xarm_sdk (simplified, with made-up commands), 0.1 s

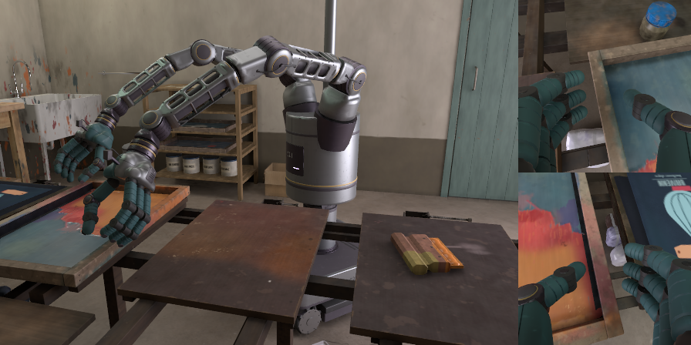R 1098 -183 92, 61 35 -71, 57 -82 8, 68, tips 0 -49 232, 37 47 234, 0 47 234, -37 47 234. L 1087 439 91, 58 39 -71, 57 -82 2, 67, tips 0 49 232, 37 -47 235, 0 -47 234, -37 -46 234. Camera 1210 1551 548, -46 -84 -28, -87 49 -1
right.set_servo_cartesian([1098.3, -183.0, 91.6, 173.8, -44.5, 39.0])
right.set_gripper_position(285)
right.move_thumb(0.0, -49.4, 231.6)
right.move_index(36.8, 46.5, 234.4)
right.move_middle(0.0, 46.5, 234.4)
right.move_ring(-36.8, 46.5, 234.4)
left.set_servo_cartesian([1087.2, 439.3, 90.8, 178.5, -44.6, 35.8])
left.set_gripper_position(284)
left.move_thumb(0.0, 49.1, 231.7)
left.move_index(36.8, -46.8, 234.6)
left.move_middle(0.0, -46.6, 234.3)
left.move_ring(-36.8, -46.3, 234.4)

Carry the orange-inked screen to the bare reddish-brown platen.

right.set_servo_cartesian([1108.2, -173.3, 60.7, 173.6, -44.7, 39.0])
right.set_gripper_position(257)
right.move_thumb(0.0, -44.4, 231.6)
right.move_index(36.9, 41.0, 234.4)
right.move_middle(0.0, 41.0, 234.4)
right.move_ring(-36.9, 41.0, 234.4)
left.set_servo_cartesian([1097.0, 447.4, 59.4, 178.3, -44.9, 35.9])
left.set_gripper_position(259)
left.move_thumb(0.0, 44.1, 231.7)
left.move_index(36.9, -40.8, 234.6)
left.move_middle(0.0, -41.6, 234.3)
left.move_ring(-36.9, -41.3, 234.4)
